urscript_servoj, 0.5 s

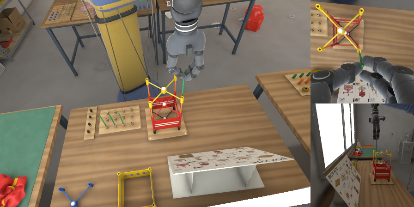R joints 108 28 -114 95 -69 18 91, 819 -106 449, -2 10 -99, 41 91 8, 0, tips 0 -10 176, 15 8 178, -15 5 177. Torso joints 884. Base. Camera 1150 -404 869, -54 27 -80, 53 85 -7
servoj([1.8856, 0.4869, -1.9877, 1.6506, -1.2005, 0.3071, 1.5910])
rq_move(255)
set_thumb([0.000, -0.010, 0.176])
set_index([0.015, 0.008, 0.178])
set_middle([-0.015, 0.005, 0.177])
set_torso([0.884])
set_base([0.000, 0.000, 0.0000])

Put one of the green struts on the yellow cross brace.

servoj([1.8784, 0.4862, -1.9884, 1.6488, -1.1963, 0.3008, 1.5906])
set_thumb([0.000, -0.007, 0.175])
set_index([0.015, 0.003, 0.176])
set_middle([-0.015, 0.004, 0.176])
set_base([0.000, 0.000, -0.0001])
